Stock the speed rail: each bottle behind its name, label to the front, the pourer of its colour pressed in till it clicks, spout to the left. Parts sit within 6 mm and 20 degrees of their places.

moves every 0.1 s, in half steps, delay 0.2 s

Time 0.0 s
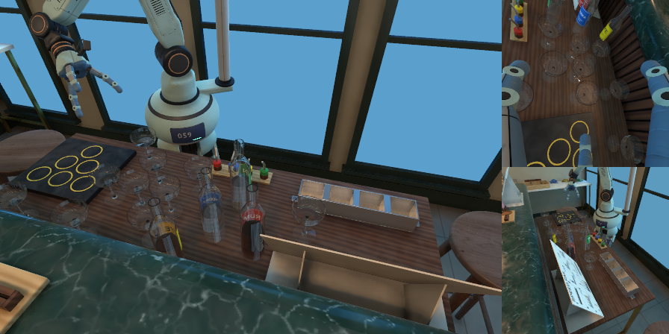C540 R382600455554561442429497430142t500418647i571541647m429541647e413511520

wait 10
B501501500
B503505499
B506509498
B509514497
B513518496
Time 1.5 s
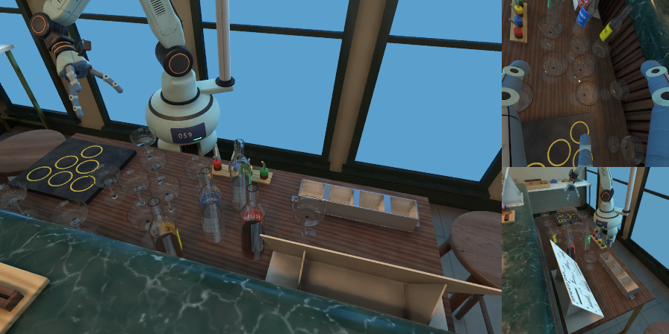C540 R384600455554561442428497430142t500418647i571541647m429541647e415511519

B515522495
B518525495
B520528494
B521531493
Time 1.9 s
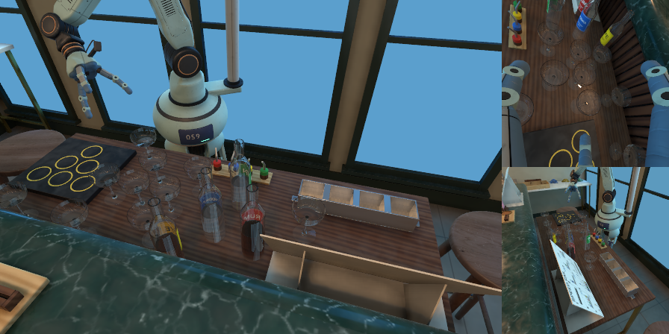C540 R393600452553561441427497431142t500418647i571541647m429541647e425511516

B523534493
B524535493
B525536492
B526537492
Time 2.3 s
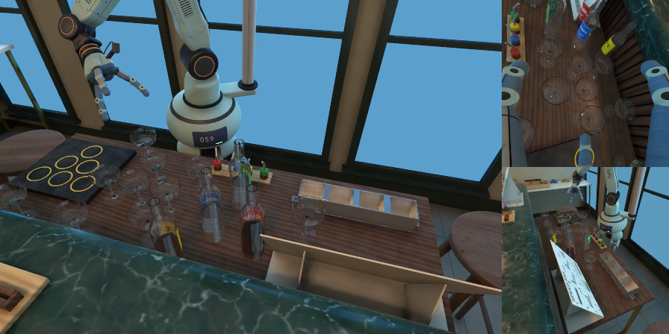C540 R409600448552561440426497433142t500418647i571541647m429541647e442511511

B526537492
B525536492
B524535492
B523534493
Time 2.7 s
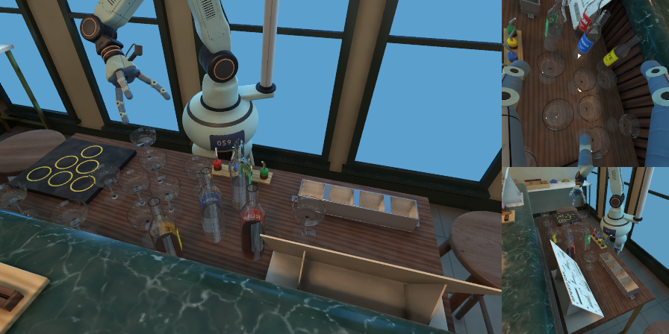C540 R426600442550561438424497435142t500418647i571541647m429541647e460511505

B522531494
B520529494
B518526494
B515522495
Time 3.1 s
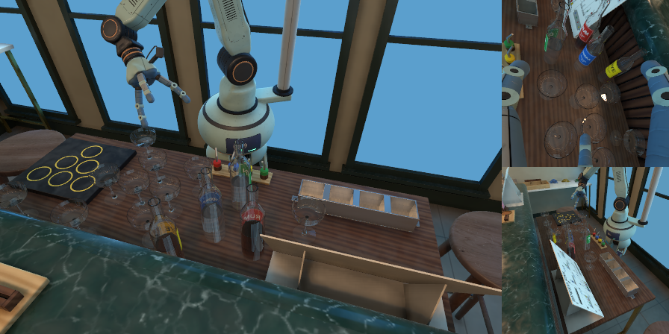C540 R440600437549561437423497436142t500418647i571541647m429541647e476511499

B512518496
B510514497
B507510498
B504506499
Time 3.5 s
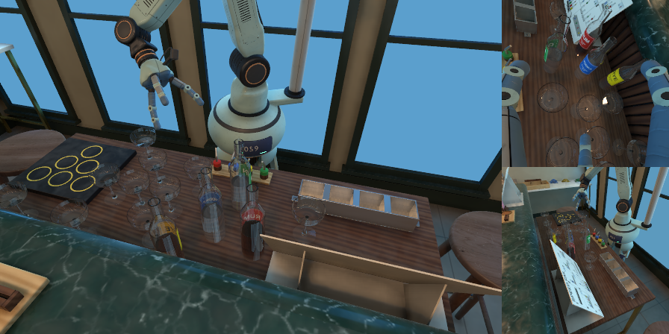C540 R449600434548561437422497437142t500418647i571541647m429541647e485511495

hold
hold
hold
hold
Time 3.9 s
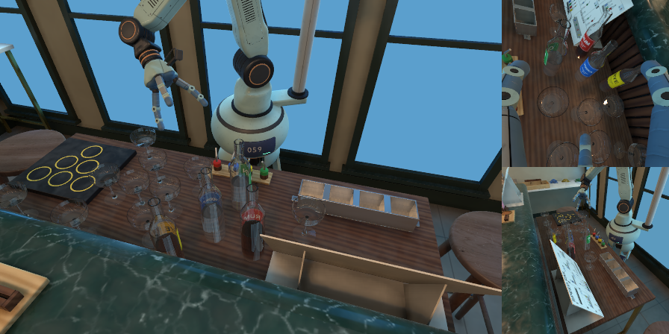C540 R450600434548561437422497437142t500418647i571541647m429541647e487511495

hold
R505490489501492504500t500511500i491495500m509495500
R509480473503480510500t500512500i490494500m510494500
R516474456504464519500t500511500i491495500m510495500
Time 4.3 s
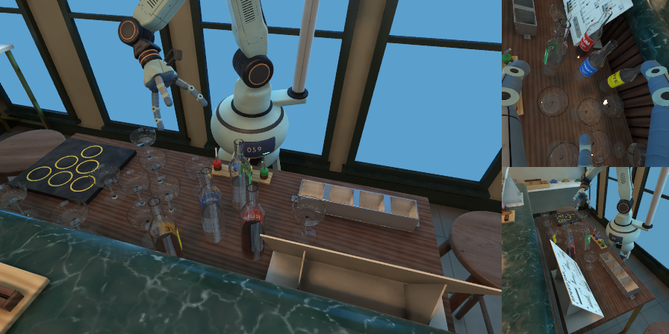C540 R450599433549561438424496436142t500420647i569540647m431540647e487511495

R521472442505452525500t500507499i491495499m509495499
R526474437506442531500t500506500i491495500m509495500
R528476435504436535500t500505500i491495500m509494500
R528478435501432536500t500506500i490494500m510494500
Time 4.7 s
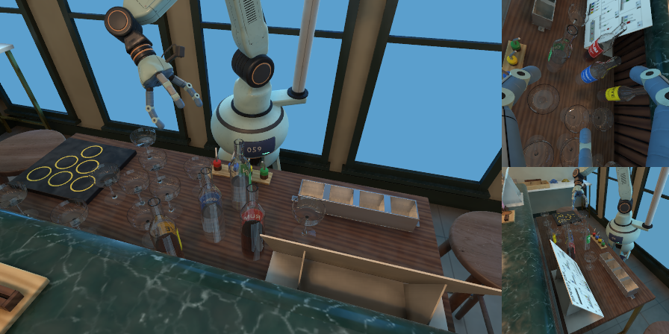C540 R455594422554573459452488413114t500434647i556532647m444532647e487512490

R528484437501430536500t500507500i490494500m510494500
R530488439499430536500t500508500i490494500m510494500
R532490442495432536500t500508500i490494500m510494500
R534494442493430535500t500508500i490494500m510494500
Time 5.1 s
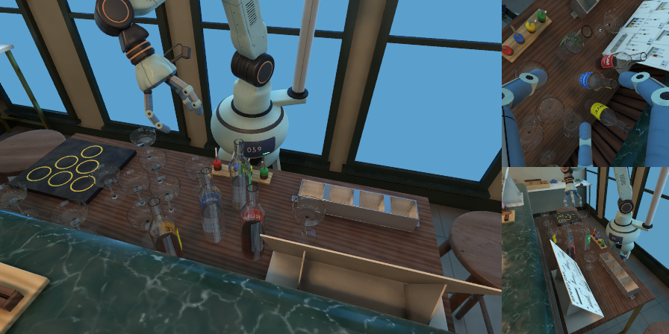C540 R461591409546588488508483402091t500442647i545526647m456525647e487515481

R534500442493430535500t500508500i490494500m511494500
R534508440491434535500t500508500i490494500m510494500
R534518440492436533500t500511500i495497500m505497500
R533530444490440531500t500512500i495498500m504498500
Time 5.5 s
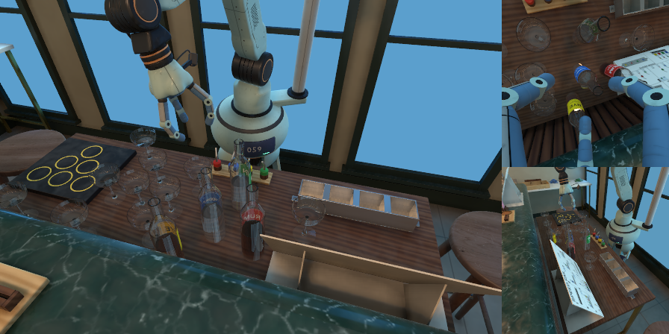C540 R467591396522597502560488421067t500451647i533519647m467519647e490518473

R528542453491450527500t500512500
R518542472492468517500t500503499i493496498m507496498
R507536489495482509500t500511497i483490494m517490494
R500520498497492506500t500504499i496497499m505497499
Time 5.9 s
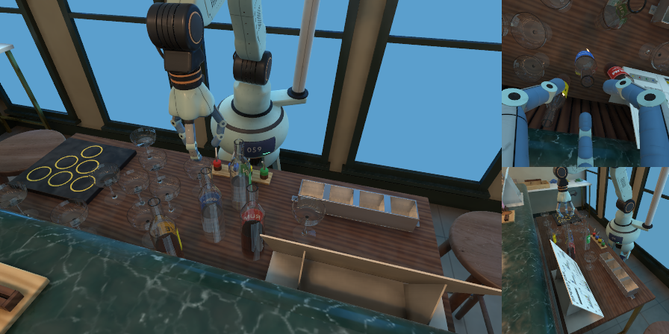C540 R473599386502600501586499449051t500464647i528517647m472516647e494520468

R500508500t500511498i492495497m508495497
Rt500498502i510506503m490506503
hold
hold
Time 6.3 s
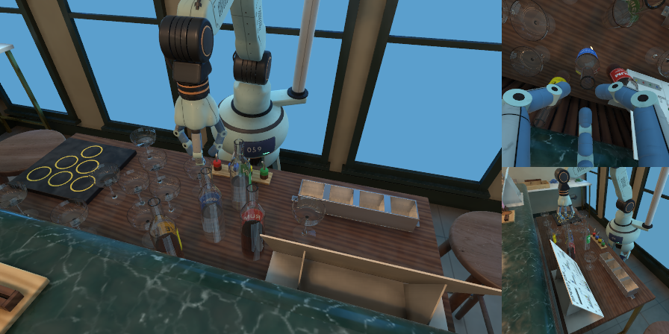C540 R473602386500600500588500453032t500472645i520511644m481511644e495520468

R502518502t500499500i503502501m497502501
R506538503500500498500t500504500i497498500m503498500
R504554501t500508498i491495498m509495498
R502562500t500503500i497498500m503498500
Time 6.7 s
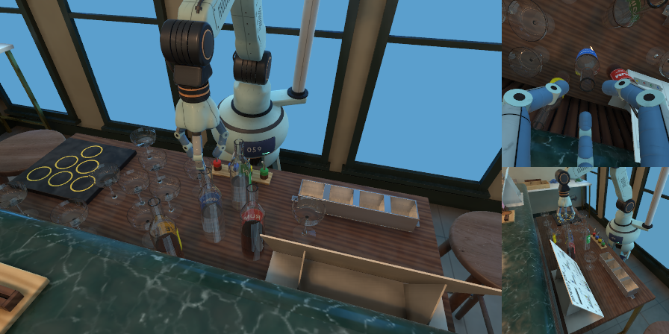C540 R473606386500600500588500453047t500469647i527516647m473516646e495521467

R500554500t500508497i490494496m510494496
R500540500t500499501i502501501m498501501
R500522500t500498501
hold
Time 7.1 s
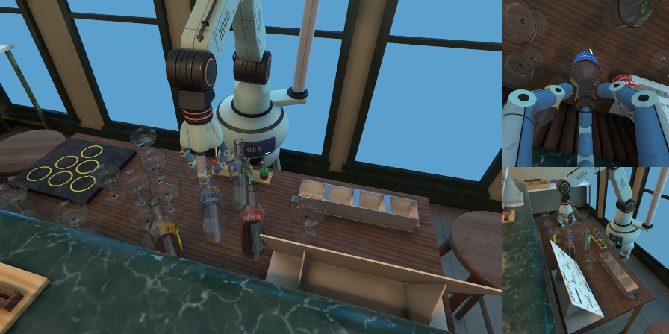C540 R474618386500600500588500453030t500476645i519511644m481511644e494523464

hold
Rt500505500i496498500m504498500
Rt500505500i496498500m504498500
Rt500505500i496498500m504498500
Rt500505500i496498500m504498500
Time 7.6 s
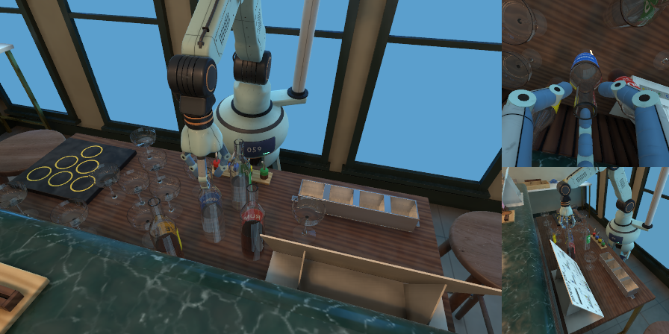C540 R474619386500600500588500453035t500474647i522513646m478513646e494523464

Rt500505500i496497500m504498500
Rt500505500i496497500m504498500
Rt500501500i496497500m504497500
Rt500501499i499500499m501499499
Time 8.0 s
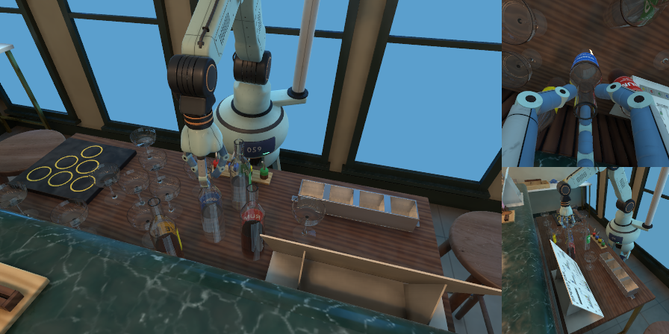C540 R474619386500600500588500453025t500480647i518510647m482511647e494523464

Rt500512494i486492492m515491492
Rt500524487i473485481m527484481
Rt500530481i466480472m535480471
Rt500529482i467481473m534480472
Ri468481474m534479472
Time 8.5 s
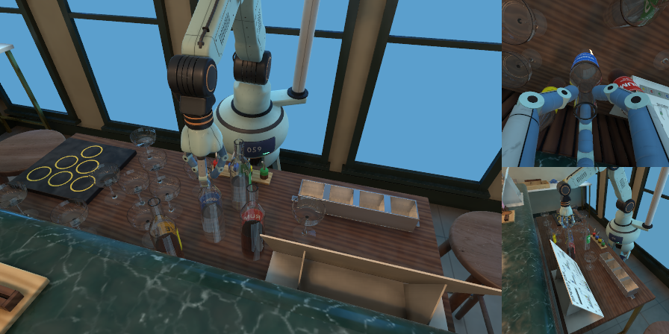C540 R474619386500600500588500453020t500482646i515509645m484510646e494523464

hold
hold
hold
hold
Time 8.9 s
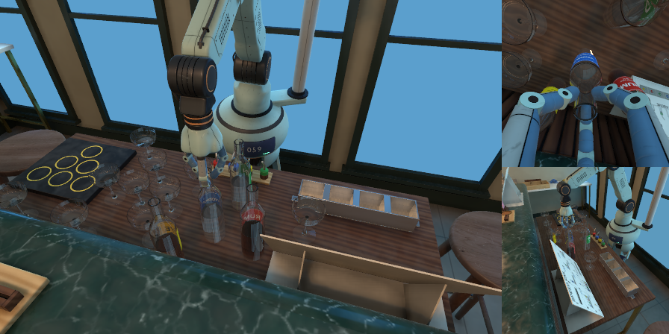C540 R474619386500600500588500452019t500483646i515509645m484510646e494523464

R500496500
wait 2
R500480500
R502460502
R511440505500502502500
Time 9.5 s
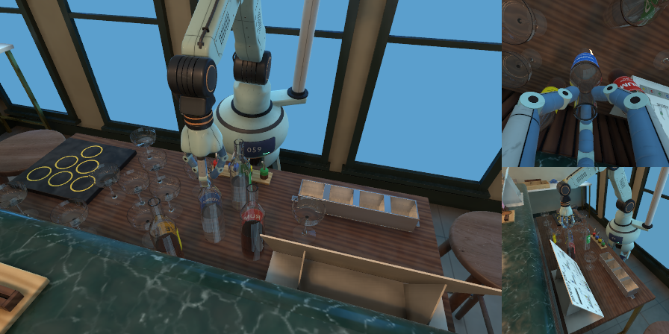C540 R474619386500600500588500453019t500483646i515509645m484510646e494523464

R525424511500504502500
R548414518500506500500m533478472
R571418525500508498500
R590428525500510500500
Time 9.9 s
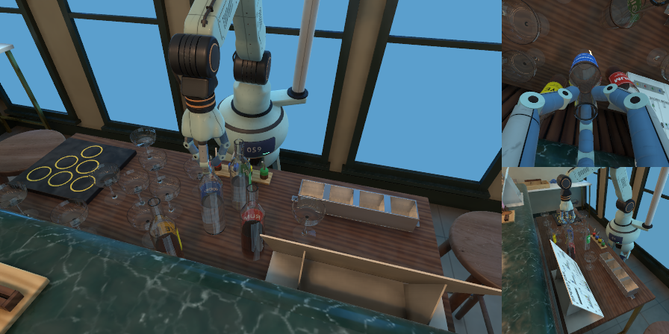C540 R478605388499600500587500451019t500483646i515509645m484510646e498519471

R604436525500510500500
R610446522500512498500
R613454518500512498500
R615462515500512498500
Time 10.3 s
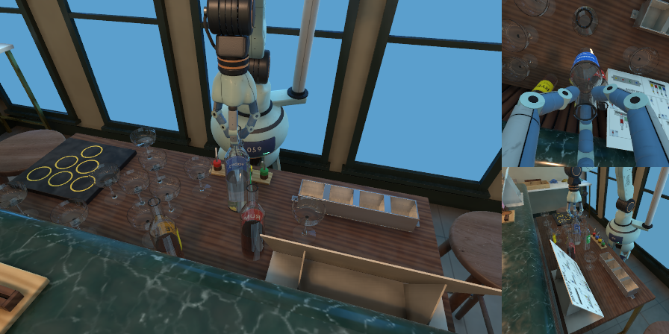C540 R498590393499600499583500444019t500483646i515509645m484510646e504514480

R619464513500512498500
R620470511500514498500
R620474507500514498500
R623480503500514498500
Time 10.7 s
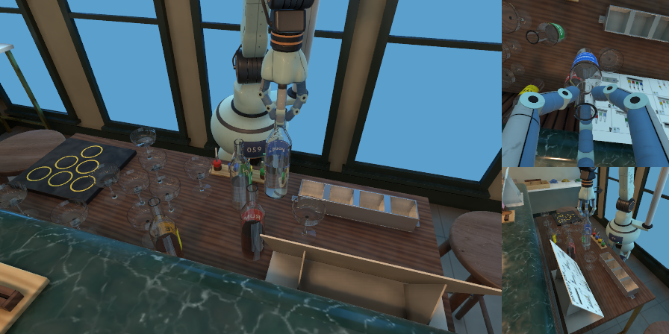C540 R523582396499600499577500437019t500483646i515509645m484510646e509514482

R625484500501514496500
R623488500501514496500t500528483m533477472
R623494498500512498500
R623500498500512498500
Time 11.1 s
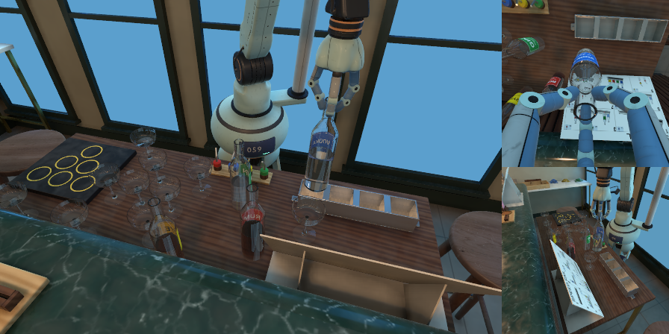C540 R550578397499600500570500429019t500483646i515509645m484510646e517518476

R624508496500512498500
R622516495500512498500
R619524497500512498500
R613534498498510498500
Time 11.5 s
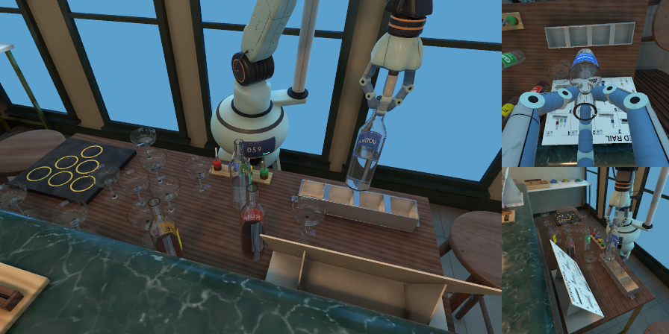C540 R577579396499600500563501422019t500483646i514509645m484510646e531527466

R603542501498508498500
R582544502500506498500
R562544504500504498500
R542538505
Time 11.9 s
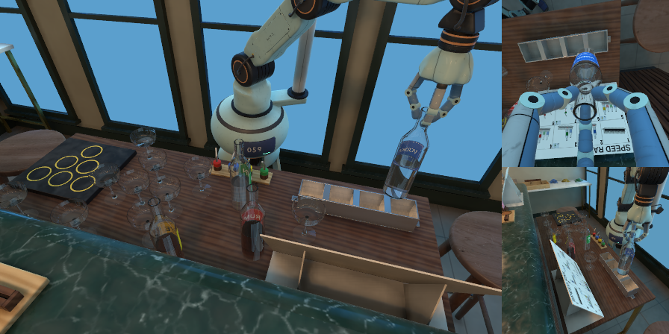C540 R601587396499600500557500418019t500483646i514509645m484510646e546540459

R527532507498502498500
R515526506
R506518503500502500500
R502514500
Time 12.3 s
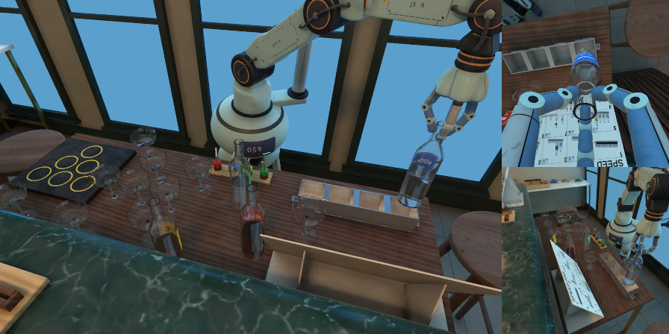C540 R610596397500600500555500417019t500483646i514509645m484509646e550544459

R500510500
hold
hold
hold
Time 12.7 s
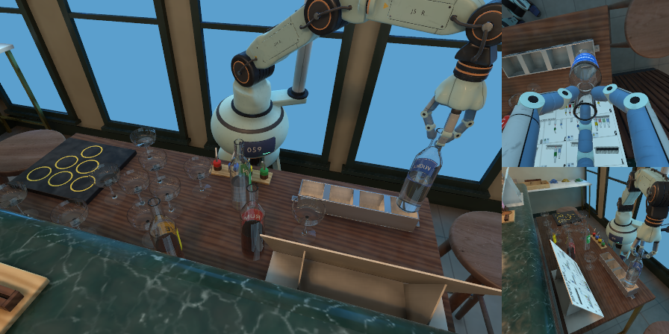C540 R611600397499600500555500416019t500483646i514509645m484509646e550544459

R500498500
R500498502
R497502510
R494508519
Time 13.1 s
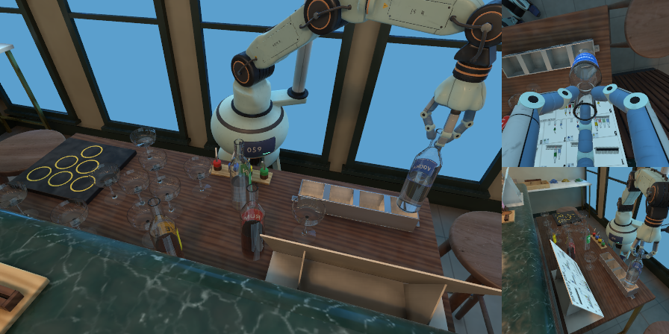C540 R611600397500600500555500416019t500483646i514509645m484509646e550544459

R496516518
R499522510498500502500
R499536504
R500542500
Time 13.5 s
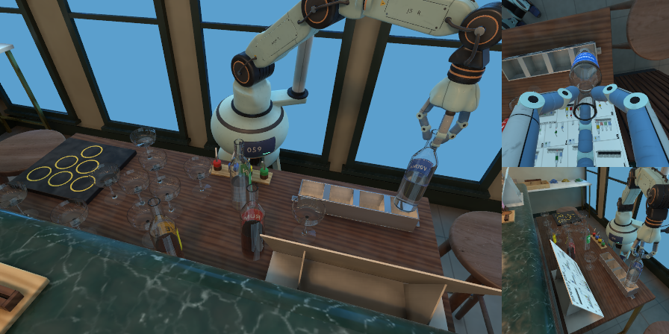C540 R610603400499600500555500416019t500483646i514509645m484509646e549540461

R500544500
R500540502t499528483i469481475m533477471
R500532500
R498522500
